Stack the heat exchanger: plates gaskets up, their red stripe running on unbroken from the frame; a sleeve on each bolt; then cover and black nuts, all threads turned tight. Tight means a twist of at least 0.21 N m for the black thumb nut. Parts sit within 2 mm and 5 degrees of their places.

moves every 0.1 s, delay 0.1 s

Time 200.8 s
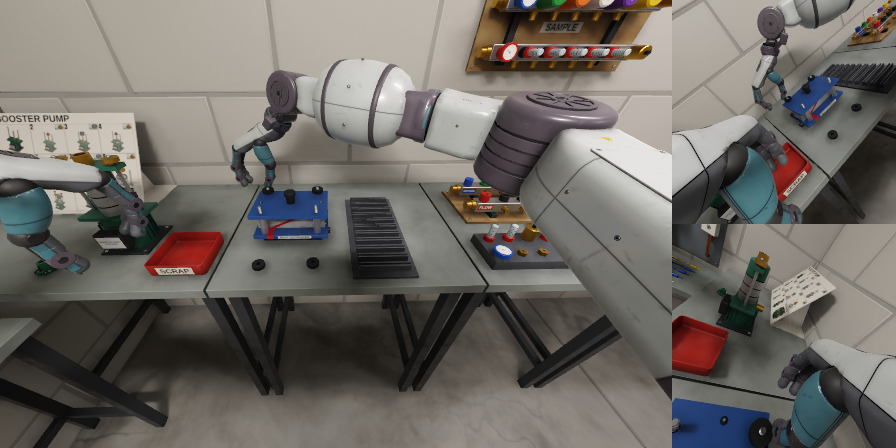C538 R442575392497600501406497533050t518528652i534598655m509598654e563528325 L406561311500600500473500404060t521482653i530402654m505402654e323538205 E499537

R501501498t501488501
Rt503496500
Rt504501500
Rt503504500
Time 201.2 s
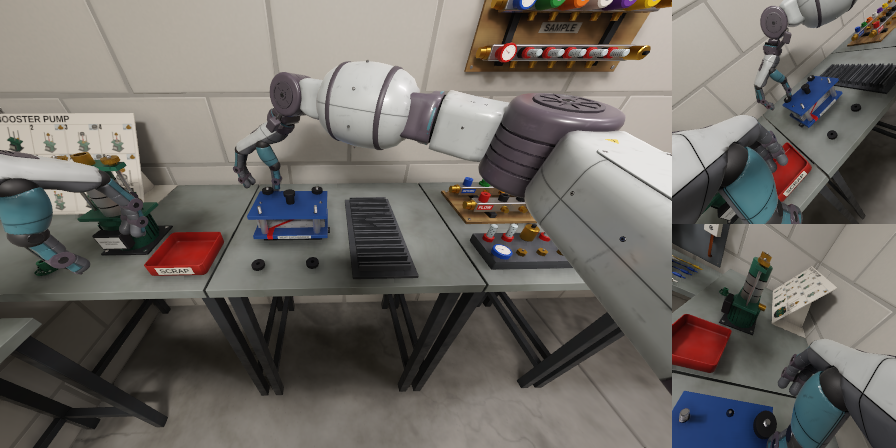C538 R443575391497600501405497532064t518514653i534598655m509599654e565528325 L406561311500600500473500404060t521482653i530402654m505402654e323538206 E499537

Rt503504500
R500500501t503504500
hold
Rt503504500
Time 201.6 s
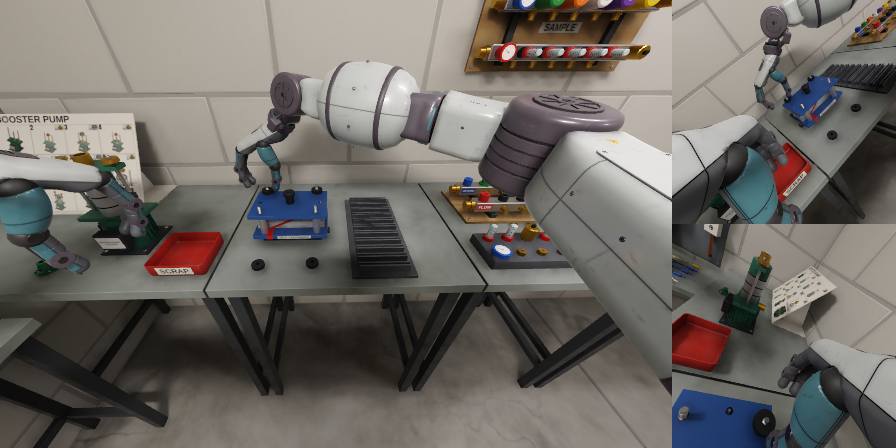C538 R443575391497600501405497532062t521516653i534598655m509599654e565528325 L406561311500600500473500404060t521482653i530402654m505402654e323538206 E499537

hold
hold
R501499489
R502499480t502504500e514492497
R494499477
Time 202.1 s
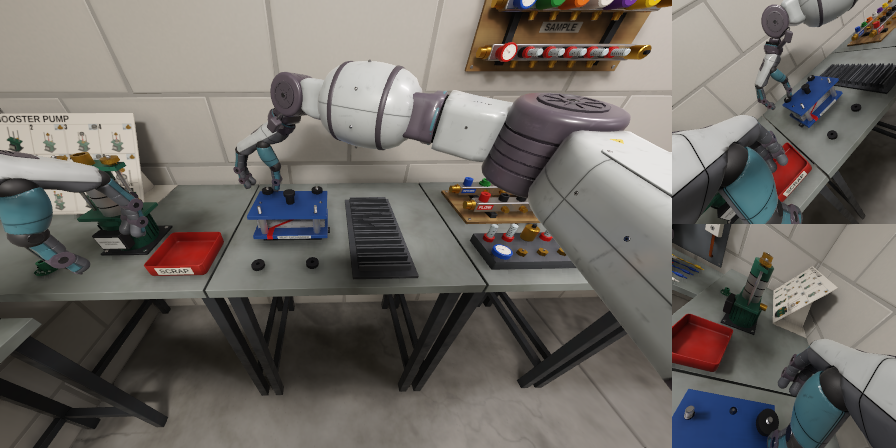C538 R444575389497600501405497532061t519517653i534598655m509599654e566528324 L406561311500600500473500404060t521482653i530402654m505402654e323538205 E499537

R484499480t505505501
R476499491t506506501
R474500503t503508500
R480501516t500508499
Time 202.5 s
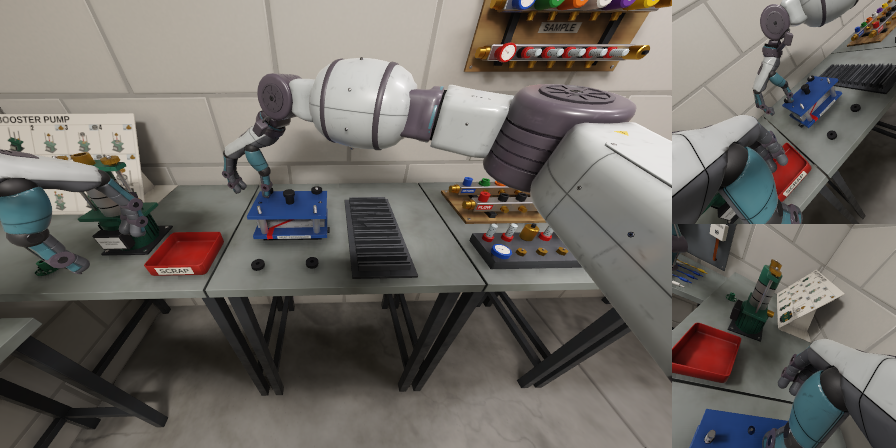C537 R436575384497600501405497533059t525518654i534598655m509599654e563526325 L406561311500600500473500404060t521482653i530402654m505402654e323538206 E499537

R490501524t498503499e477503503
R506500524t497498500
R518500518t497496500
R525500506t498496500
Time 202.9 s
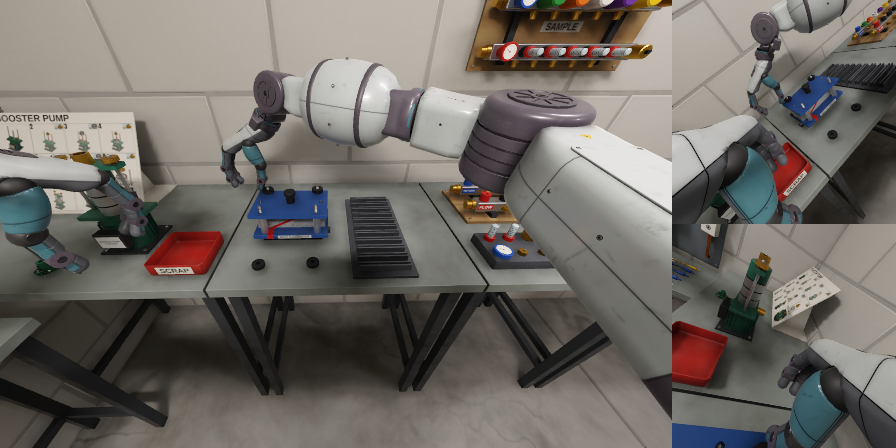C538 R436574392497600500405497532055t523523653i534598655m509599654e557527326 L406561311500600500473500404060t521482653i530402654m505402654e323538206 E499537

R524501495t499495500
R515500493t500494500
Rt501494500
Rt501498500
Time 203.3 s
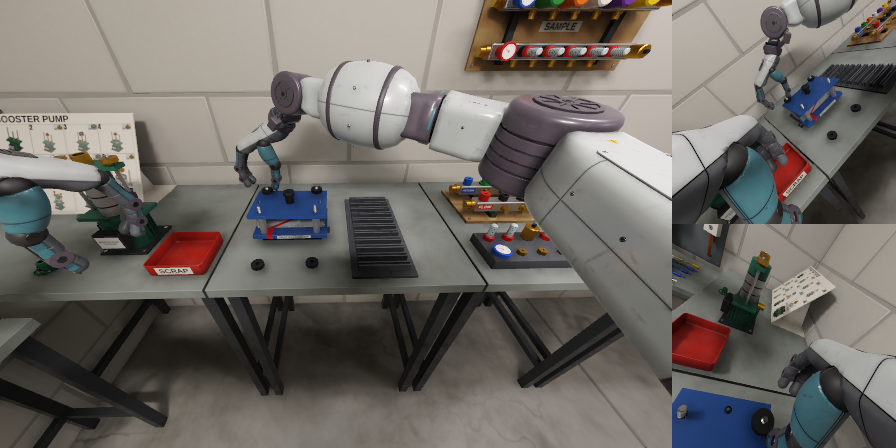C538 R443575391497600501405497532061t521517653i534598655m509599654e565529325 L406561311500600500473500404060t521482653i530402654m505402654e323538206 E499537

Rt501500500
Rt501502500
hold
R506500493t501504500i500496500m500497500e509494498
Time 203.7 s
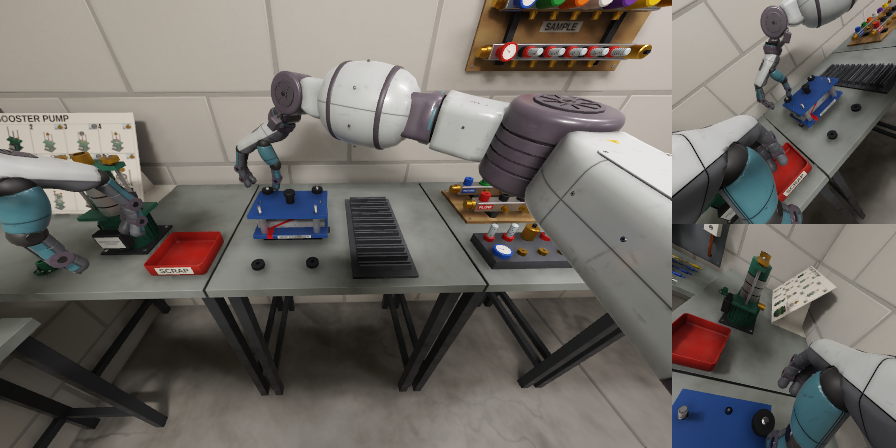C538 R443575391497600501405497532062t521516653i534598655m509599654e565528325 L406561311500600500473500404060t521482653i530402654m505402654e323538206 E499537

R516501480t501505500i500495500m500495500
R518501477t501500500i500495500
R510501487i500495500m500495500
R502502497i500495500m500495500
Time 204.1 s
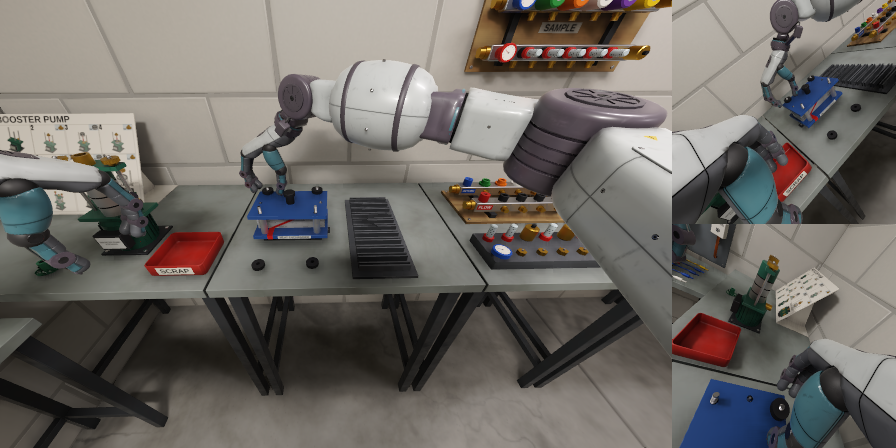C537 R449575385497600501406497533053t521520653i534593655m509594654e573527324 L406561311500600500473500404060t521482653i530402654m505402654e323538206 E499537

Ri500495500m500495500
Ri500495500m500495500
Ri500495500m500495500
Ri500495500m500495500
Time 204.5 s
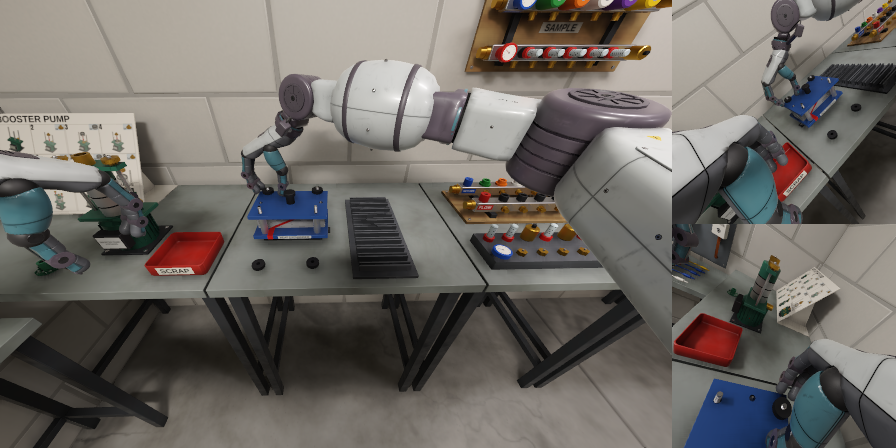C538 R449575384498600501405498533048t521518653i534585655m509586654e574527323 L406561311500600500473500404060t521482653i530402654m505402654e323538206 E499537

Ri500495500m500495500
Ri500495500m500495500
Ri500495500m500495500
Ri500495500m500495500
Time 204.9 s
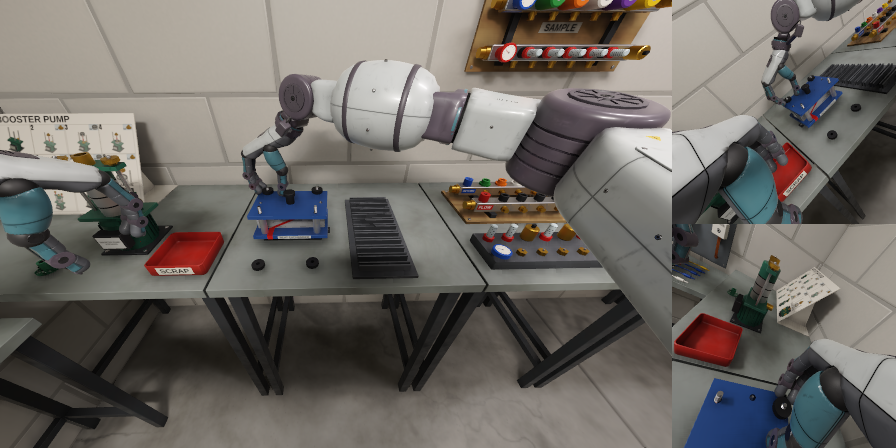C538 R449575384498600501405498533042t521518653i534580655m509581654e574527323 L406561311500600500473500404060t521482653i530402654m505402654e323538206 E499537

Ri499500500m500499500
Rt500507500i499498499m500499499
Rt501513499i499495498m500497498
Rt501519498i499492498m500494497
Rt501516498i499492498m500493498
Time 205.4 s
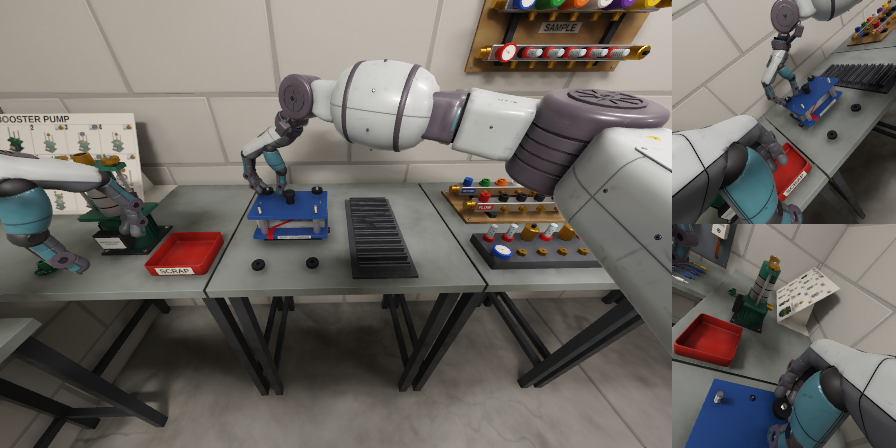C538 R449575384498600501405498532033t522525652i534578654m509579654e574527323 L406561311500600500473500404060t521482653i530402654m505402654e323538206 E499537

R500501500500507500500t501512498i499490498m500491498e503485497
R501500500500521500500t500508499i499490498m499491498
R501501500501530500500t501509499i499490498m499491498e503462492
R502501500501533500500t502509498
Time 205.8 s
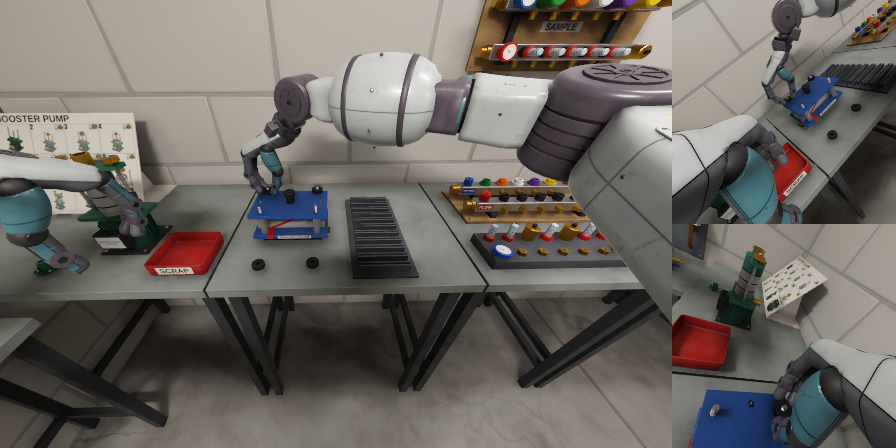C538 R448575385498600501417497556021t520534652i534574654m509576654e575517321 L406561311500600500473500404060t521482653i530402654m505402654e323538206 E499537

R502501499500534500500i498492498e493473495
R502502499500534499500m500491496e491497501
R501502499500539499500t504509498e484511506
R501502500500544499500m500490496
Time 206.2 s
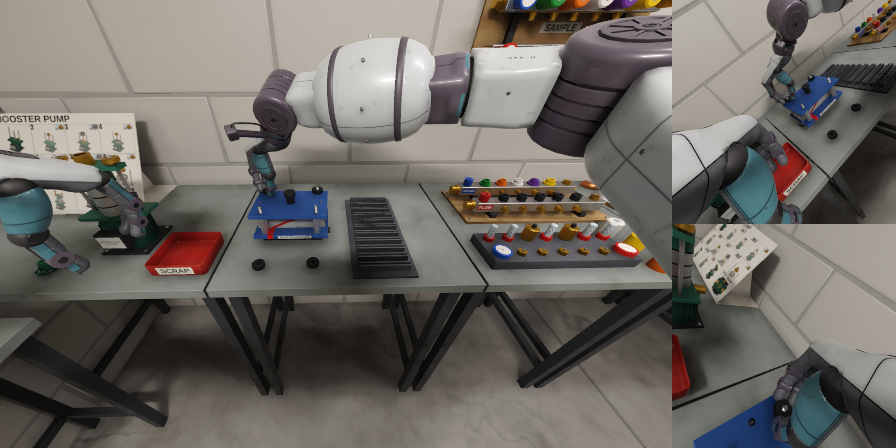C538 R448575384498600502449497586020t520535652i534574655m509577655e572511321 L406561311500600500473500404060t521482653i530402654m505402654e323538206 E499537

R501502500500547499500i498492497
R501502499501548498500
R501501499500548498500e448491501
R501501499500545498500t506508499
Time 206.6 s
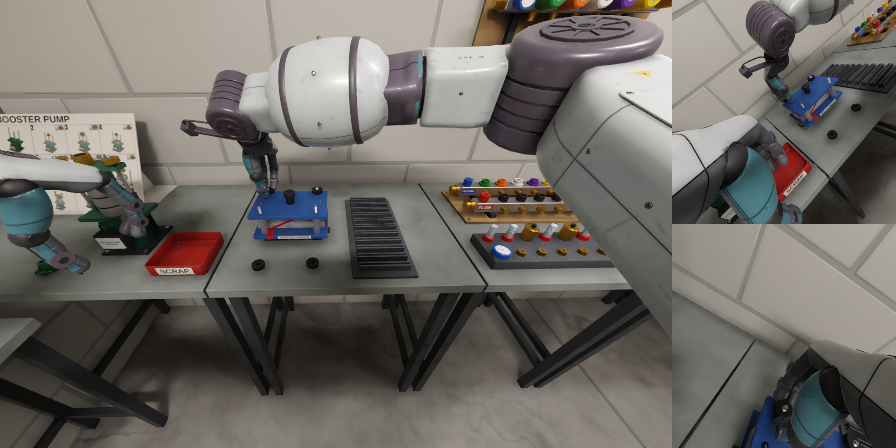C538 R448575385499600503515498599021t519534652i534573654m510578655e558511323 L406561311500600500473500404060t521482653i530402654m505402654e323538206 E499537

R502501498500530497500i499495498m498486494
R503501497500513498500t502508498i499495498m498486494
hold
Rm498485494
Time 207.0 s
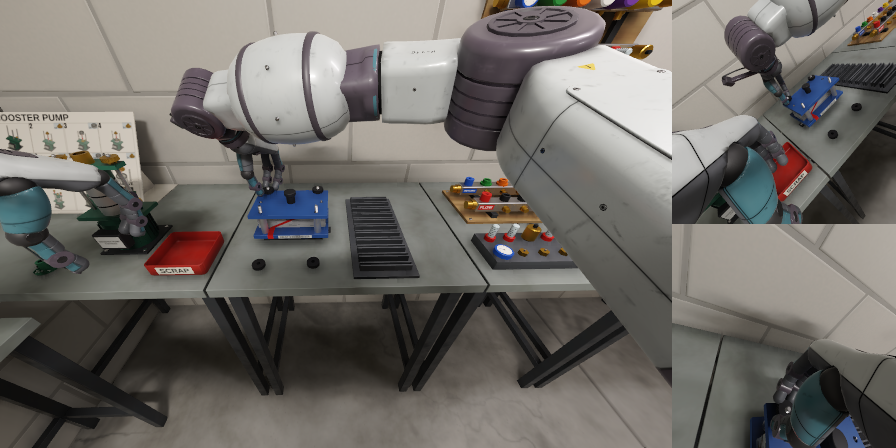C538 R448575385500600503547497588020t522535652i533570653m511582657e544510322 L406561311500600500473500404060t521482653i530402654m505402654e323538205 E499537

hold
Rt500503499i499502500m498491495
R504500496t499495501i501512501m499501497
Rt499489502i500514501m499509498
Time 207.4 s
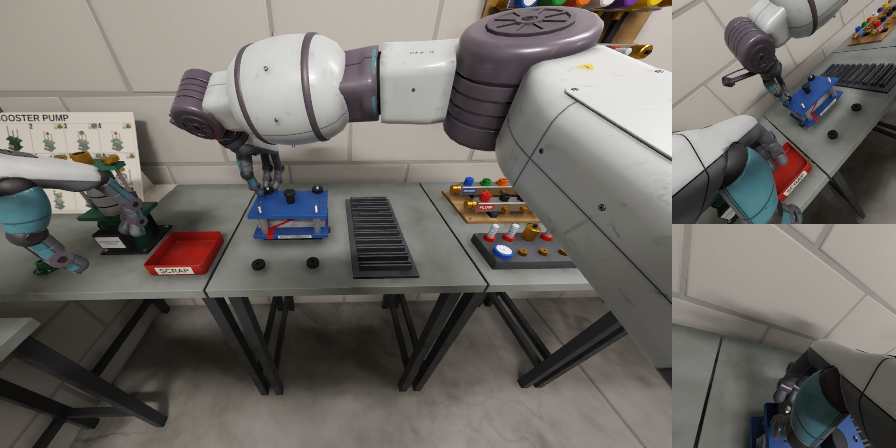C538 R448575385501600503547497588023t523535651i534574654m511584656e544510322 L406561311500600500473500404060t521482653i530402654m505402654e323538205 E499537

R504499498t498488502i501519501m499509498
R501493498t498489501i500513500m498508499
R499485498499498499500i500507500m499503500e501490497
R499479488499491499500t500499500e510485496
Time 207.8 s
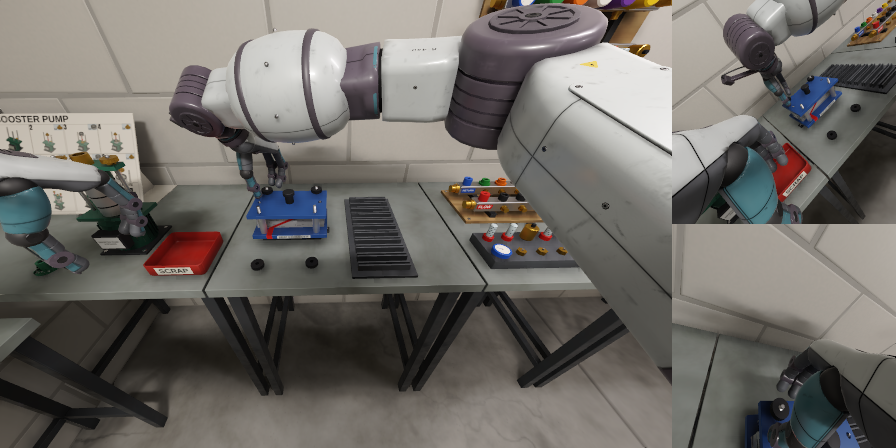C538 R448572384502600502547497588050t521522653i534592654m509593654e544508322 L406561311500600500473500404060t521482653i530402654m505402654e323538205 E499537

R501477477500483500500e523482495
R502482469500477501500t500502500
R502488466499473501500t500501500
R502493465498472500500
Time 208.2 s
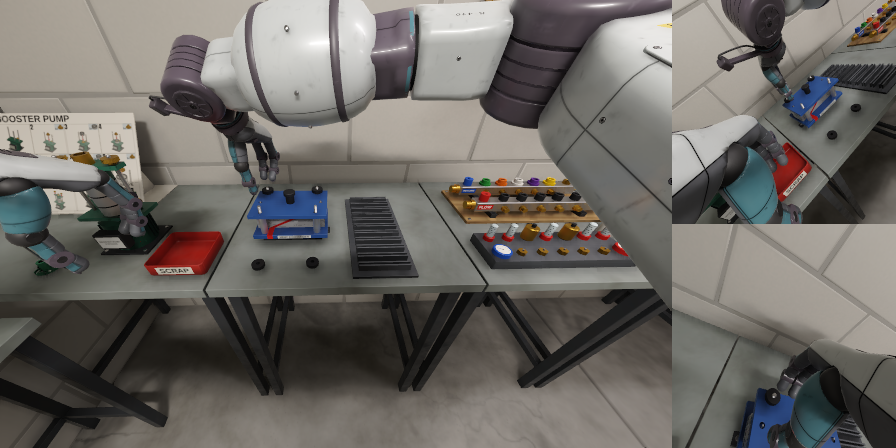C537 R448564372501600503517497599049t521523653i534592654m509593654e557502320 L406561311500600500473500404060t521482653i530402654m505402654e323538206 E499537

R501493464498472500500e536497495
R501496464498472500500e533499495
R501499463499472501500e532505496
R501513465498473501500
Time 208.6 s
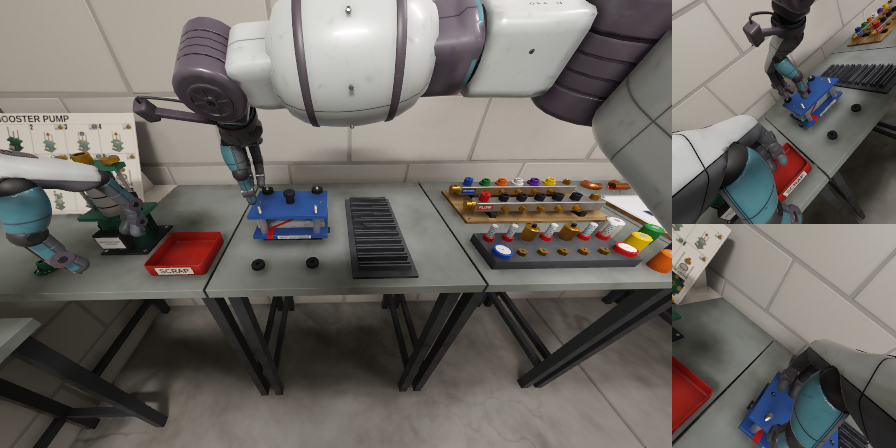C538 R449563356501600502475498597049t521523653i534592654m509593654e571502318 L406561311500600500473500404060t521482653i530402654m505402654e323538206 E499537

R501527467498474500500
R501539472498477500500
R501545476498481501500e518528503
R501547481499485501500
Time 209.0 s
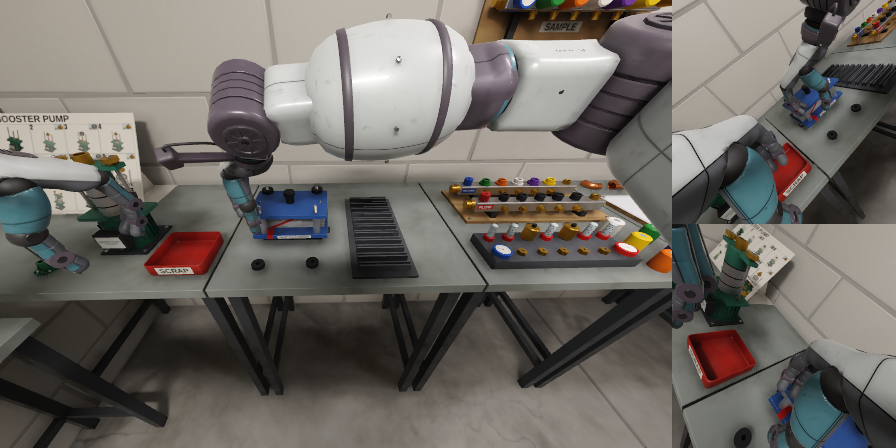C538 R449575344501600501446500584049t521523653i534592654m509593654e578510319 L406561311500600500473500404060t521482653i530402654m505402654e323538205 E499537

R501544485499488500500
R500535491499493500500
R500525496499497501500e501515502
R500514499
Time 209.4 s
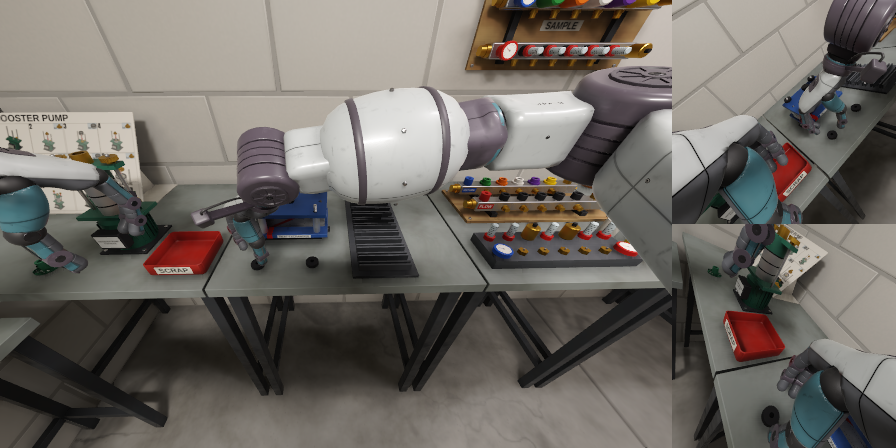C538 R449591339501600500434500575049t521523653i534592654m509593654e582521320 L406560311500600500473500404060t521482653i530402654m505402654e323538205 E499537

hold
hold
hold
hold
R500505499t500502500i500499500m500499500
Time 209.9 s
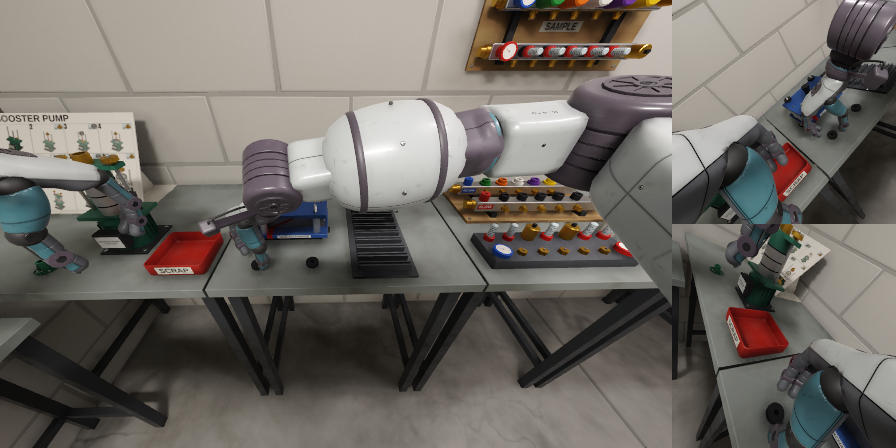C538 R449594339500600500434500575049t521523653i534592654m509593654e582523321 L406561311500600500473500404060t521482653i530402654m505402654e323538206 E499537

R500510499t500505500i500496500m500495500
R500512499t500505500i500496500
R500511499t500505500i500496500m500495500
R500507499t500504500i500496500m500495500
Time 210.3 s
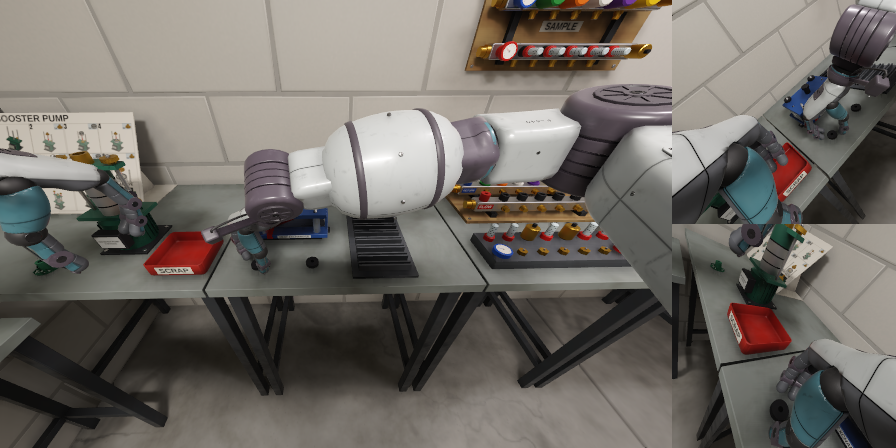C538 R449597338500600500434500575040t521528653i534588654m509588654e582526321 L406561311500600500473500404060t521482653i530402654m505402654e323538206 E499537

R500503500t500504500i500496500m500495500
Rt500504500i500496500m500495500
Rt500504500i500496500m500495500
Rt500504500i500496500m500495500
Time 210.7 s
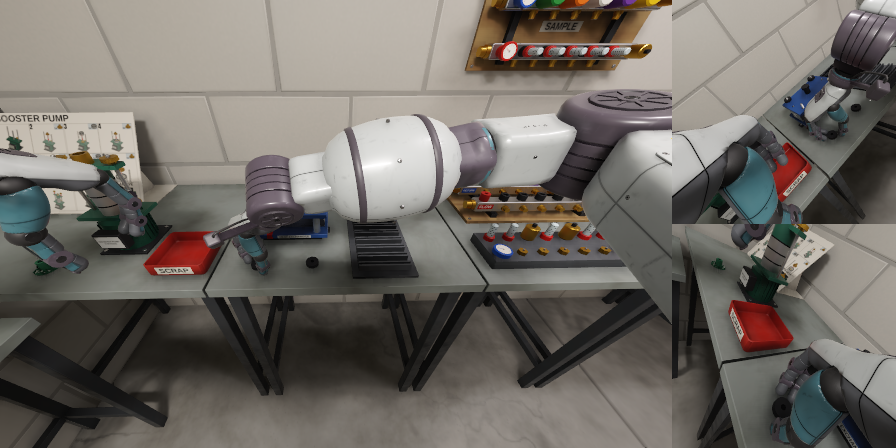C538 R449599338500600500434500575029t521533653i534583654m509581654e582527321 L406561311500600500473500404060t521482653i530402654m505402654e323538206 E499537

Rt500504500i500496500m500495500
Rt500505500i500496500m500495500
Rt500499500i500496500m500501500
Ri500496500
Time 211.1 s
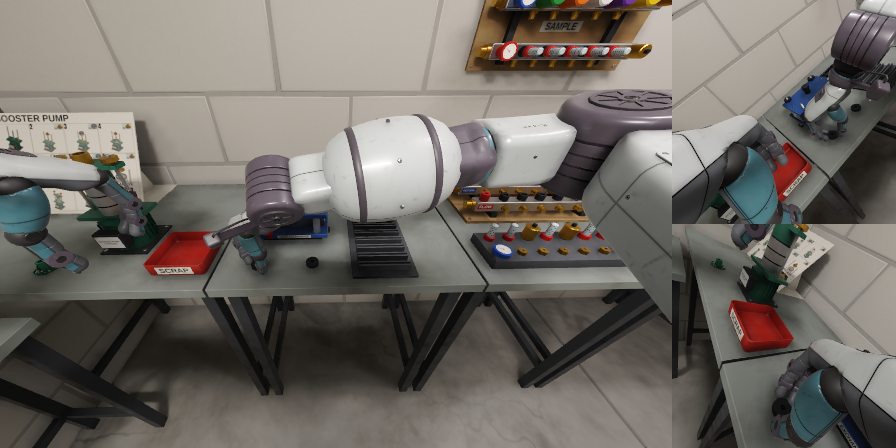C538 R449599338500600500434500575023t522535654i534579654m509578655e582527321 L406561311500600500473500404060t521482653i530402654m505402654e323538206 E499537

R500499500t500505499i499500500m500497499
R500492501500499499500t501511498i499499500m500494499
R500483502500497499500i499499499e501488498
R499472506500491500500t500510498i500497499m499495498e507481495
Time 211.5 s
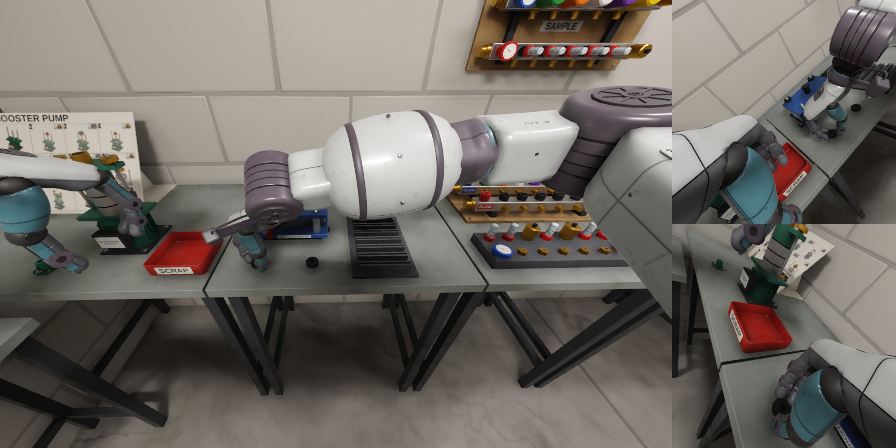C538 R449595339501600500433501574022t522536654i533579655m510578655e582525321 L406561311500600500473500404060t521482653i530402654m505402654e323538205 E499537

R499463512500485500500i500496499m499494498 Le500500499
R500459517500479500500
R501462520500475500500t500511497i499495498m500494497
R500462522500473501500t500512497m500493497
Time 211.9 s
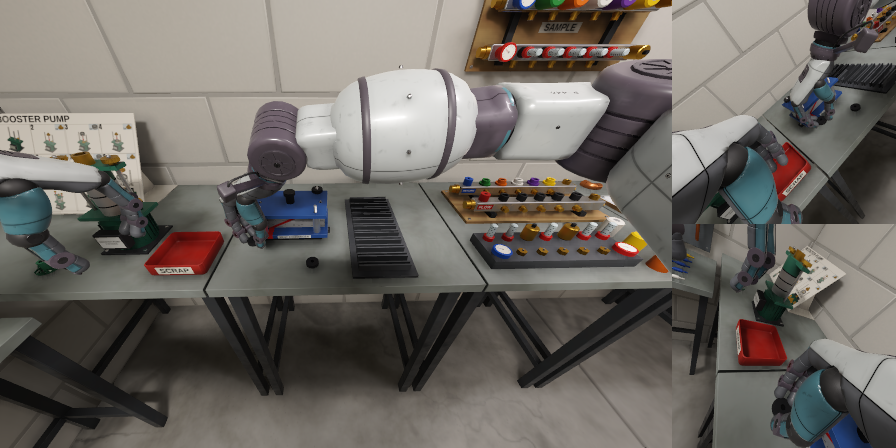C538 R449581344501600500417501555021t522536654i534578655m509578655e585519319 L406561311500600500473500404060t521482653i530402654m505402654e323538206 E499537

R500469521499473501500e498507502
R499474521500473501500t500513497e491512505
R499477521500473500500e485514507
R500480520500474500500e481515508
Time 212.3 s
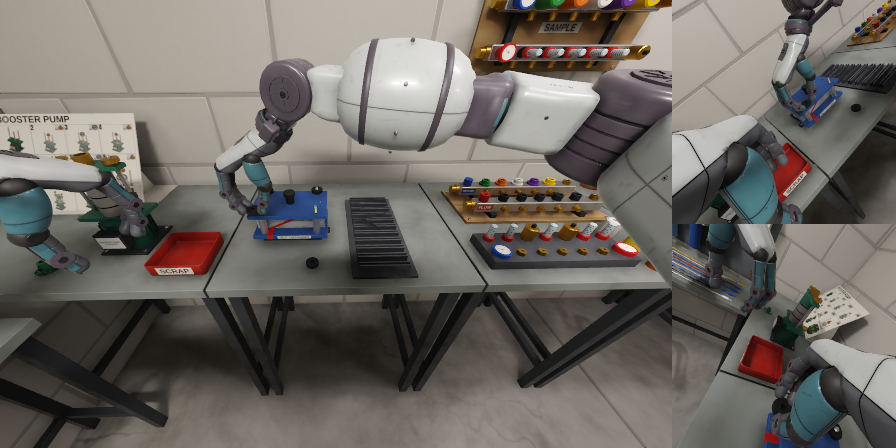C538 R449568353500600501402500517021t522537654i533578654m509577655e584522320 L406561311500600500473500404060t521482653i530402654m505402654e323538206 E499537

R500482519500476500500e480512507
R499486514500482500500e480506506
R499490509500488500500e485502504
R500496504500494499500
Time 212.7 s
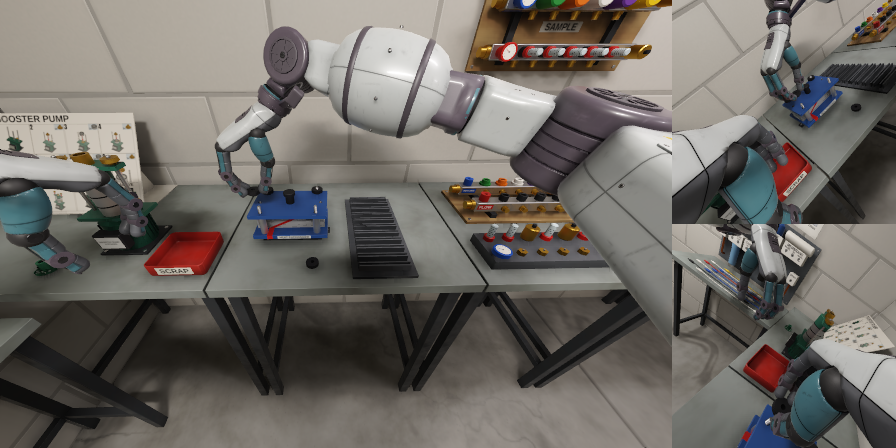C538 R449561360500600500401500484021t522537654i534578654m509577655e575527323 L406561311500600500473500404060t521482653i530402654m505402654e323538206 E499537

hold
R500499500
R500500500501500500500
R500500500
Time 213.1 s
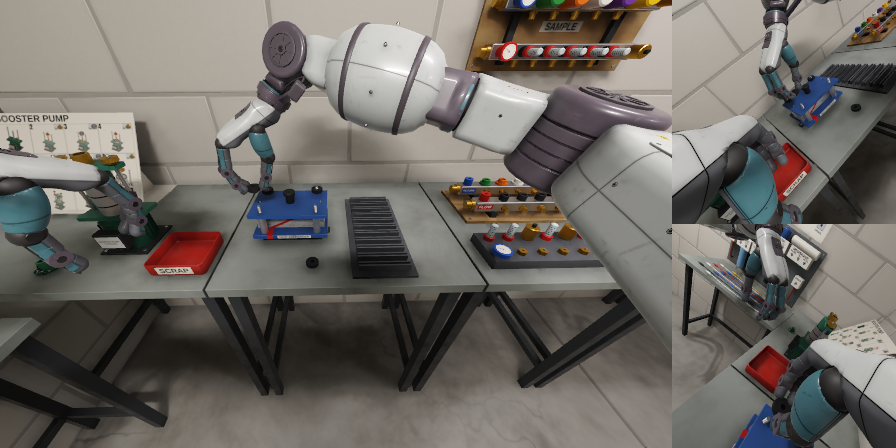C538 R449560361500600500401501483021t522537654i534578654m509577655e574526323 L406561311500600500473500404060t521482653i530402654m505402654e323538206 E499537

R500502500
R500509500501500500500
R501517500503500501500
R501521500503500501500
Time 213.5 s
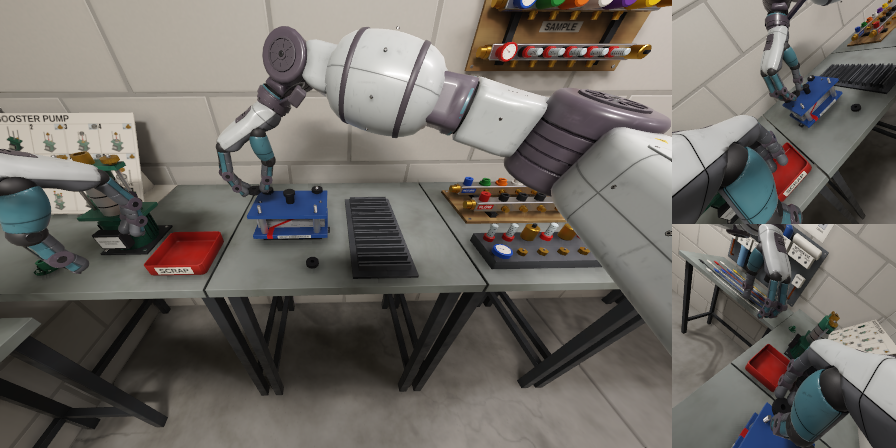C538 R449564361500600503402500483021t522537654i533578654m509577655e575529323 L406561311500600500473500404060t521482653i530402654m505402654e323538206 E499537

R501519500502500500500
R500515500e502506500
R500512500t499512496e501503500
R500511500e501504500
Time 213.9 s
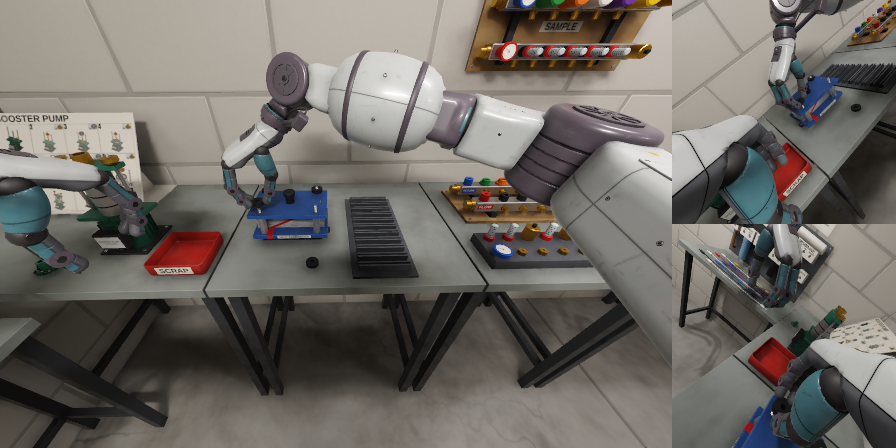C538 R449570361500600505402501483021t522537654i534578654m509577655e576531323 L406561311500600500473500404060t521482653i530402654m505402654e323538206 E499537

R500511500500502500500e504504499
R500508501500515501500e510492497
R500502500500529501500e516479494
R500501500500532500500
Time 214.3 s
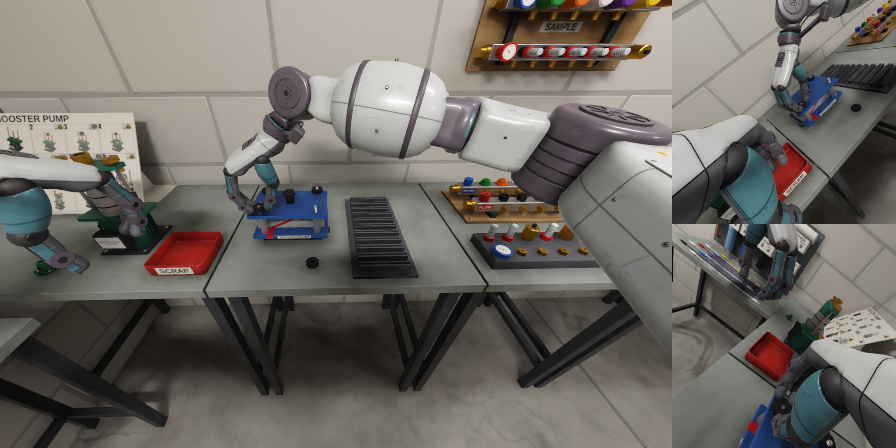C538 R449574361500600505400500498021t522537653i534578654m509577654e578531323 L406561311500600500473500404060t521482653i530402654m505402654e323538205 E499537

R500501500500520501500
hold
R501501501500501500500
R500501501
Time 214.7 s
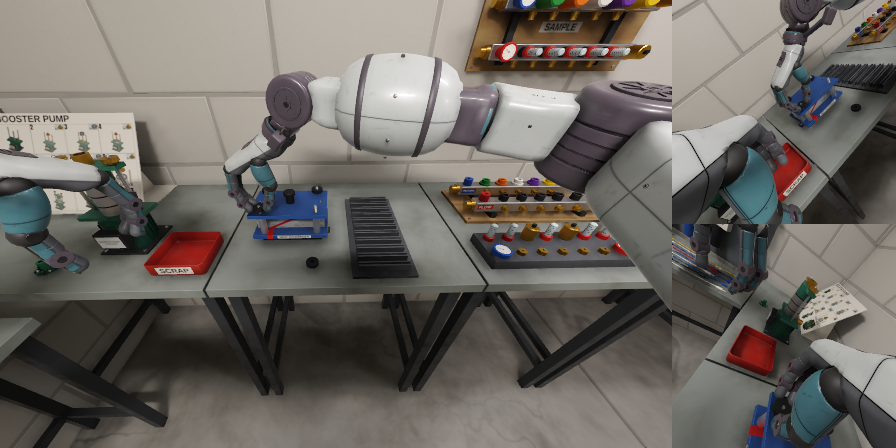C538 R449574361500600505402499522021t521537653i533578654m509578655e582525321 L406561311500600500473500404060t521482653i530402654m505402654e323538206 E499537

Rt500509498i500497499m500495498
R501502501498500502500t500503500i500499500m500498500
R499503500496500503500t500499500i500501500m500501500
R490503494497500502500
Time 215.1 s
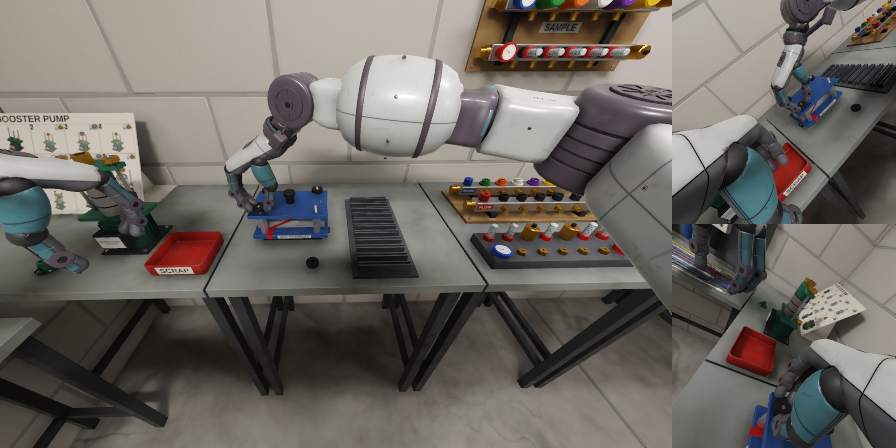C538 R449574361499600503402498522022t521536653i534578654m509578655e583525321 L406561311500600500473500404060t521482653i530402654m505402654e323538206 E499537

R480502490499500501500i500501500m500501500e488498503
R473500493500500501500t501502499i500502500m500502500e482495504
R471500501t501504499i500504500m500504500
R476501514t498504498i500508500m500509500
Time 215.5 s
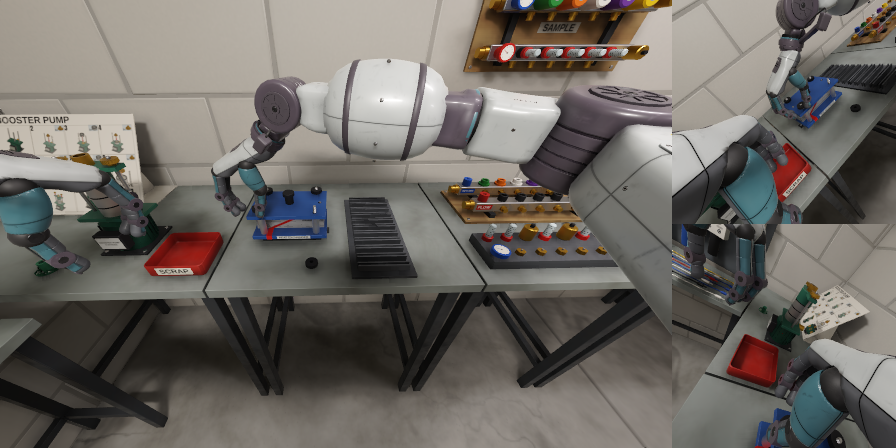C537 R440575359497600501403497522034t525527654i534580654m509580655e575526323 L406561311500600500473500404060t521482653i530402654m505402654e323538206 E499537

R485501524t496499499i500511501m500511500
R501500526t494491499i500512501m500512500
R514500520t494484500i500512501m500511500
R521500508t494481500i500507500e516502497
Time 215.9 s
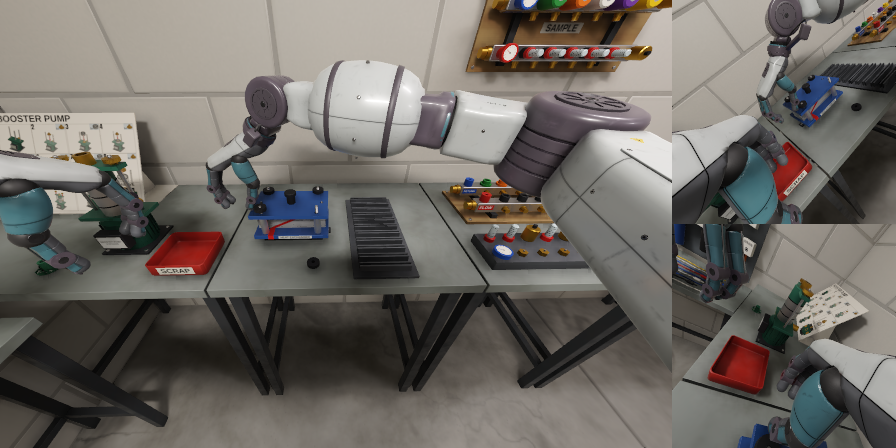C538 R437575366497600501403497523041t523531652i534593655m509593655e571528324 L406562311500600500473500404060t521482653i530402654m505402654e323538205 E499537

R521501496t497478501e519499496
R514501486t501482501e517498496
R504500481t502494501e510495497
R494500481t503505501
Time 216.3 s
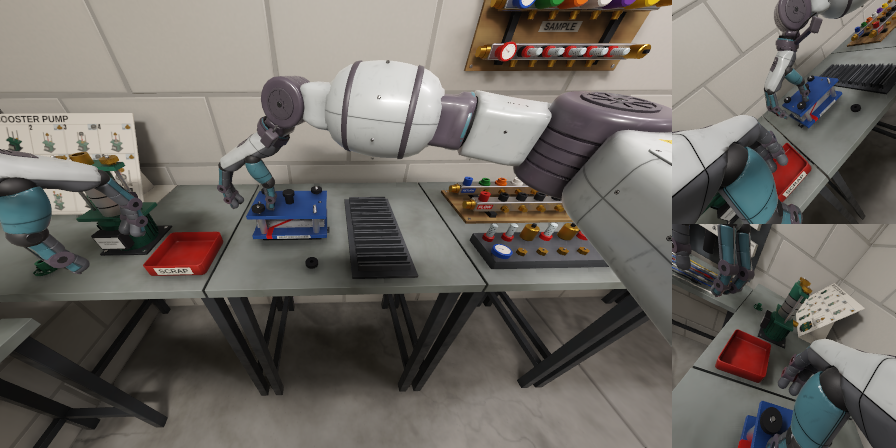C538 R444575364497600501403497522069t518509653i534598655m509598655e577528323 L406561311500600500473500404060t521482653i530402654m505402654e323538206 E499537

R485500485t503509501
R480500493t502507500
R478500502t501509500
R481500514t499511500
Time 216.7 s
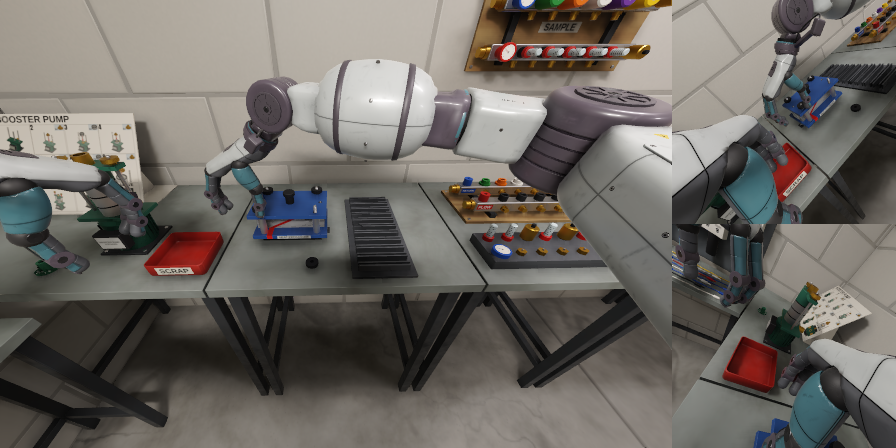C538 R438575359497600501403497522068t524510654i534598655m509598655e575526323 L406561311500600500473500404060t521482653i530402654m505402654e323538206 E499537

R489500523t496512499e485503503
R504500525t492508499e496502501
R516500520t492503499
R523500509t495498500
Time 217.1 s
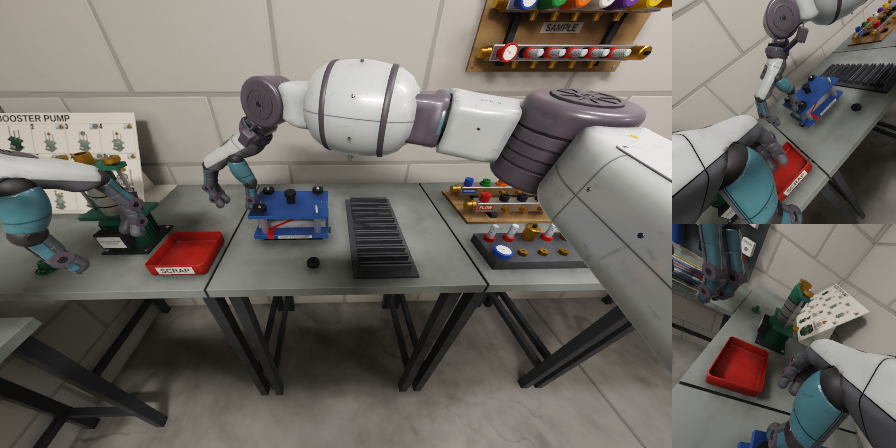C538 R437574367497600501403497523051t521527652i534598655m509598655e570527324 L406561311500600500473500404060t521482653i530402654m505402654e323538205 E499537

R523501497t497494500
R517501486t500491501
R509501480t502490501e515496496
R497500479t507492501e505494498
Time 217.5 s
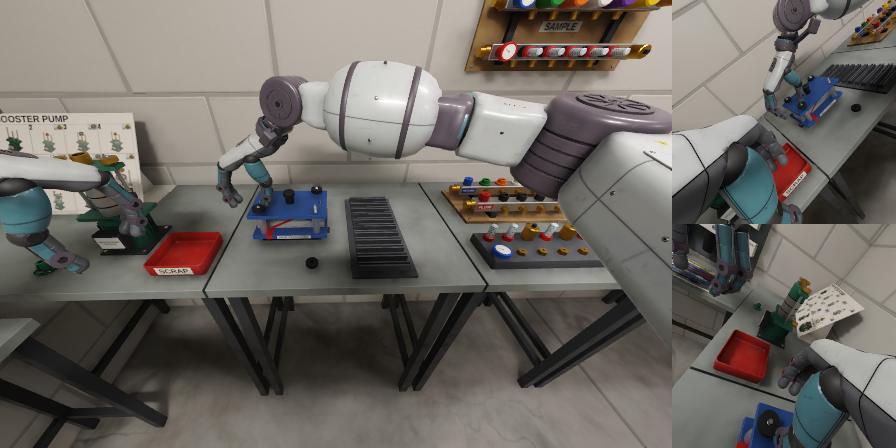C538 R443575364497600501403497522057t513521652i534598655m509598655e576528323 L406561311500600500473500404060t521482653i530402654m505402654e323538205 E499537

R486500482t509496501e493494501
R479500491t510501501e485496503
R477500501t507507501e478500505
R481500514t503510500e480501504
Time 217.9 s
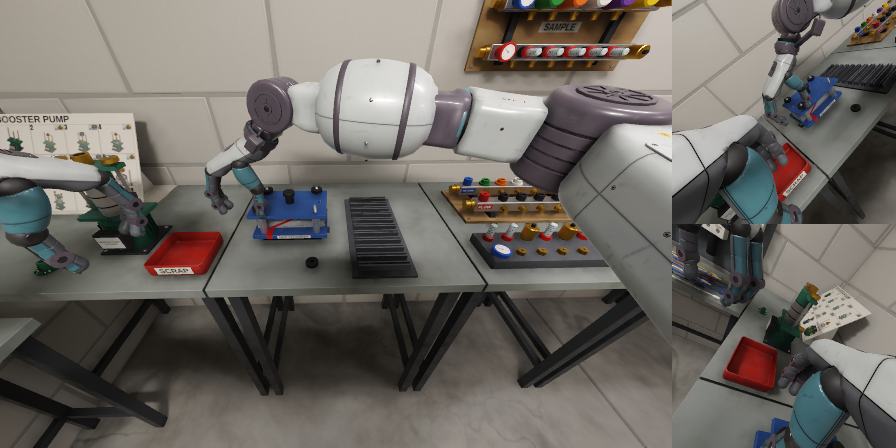C537 R438575359497600501403497522069t524508653i534598655m509598655e575526323 L406561311500600500473500404060t521482653i530402654m505402654e323538206 E499537

R489501522t499511500
R504501524t495508500
R516501520t492503500
R523501510t491498500
